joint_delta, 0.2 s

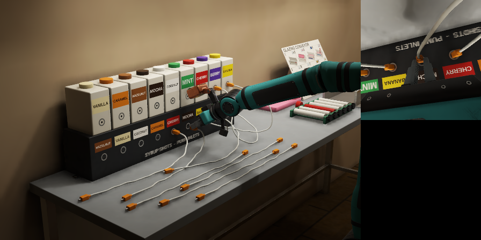R joints 8 -6 118 -12 12 14, 753 -103 86, 81 -16 -56, 19 98 0, 14. Camera -175 1550 700, 49 -82 -30, -86 -51 -2

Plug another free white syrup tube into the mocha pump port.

R501515484505500494486
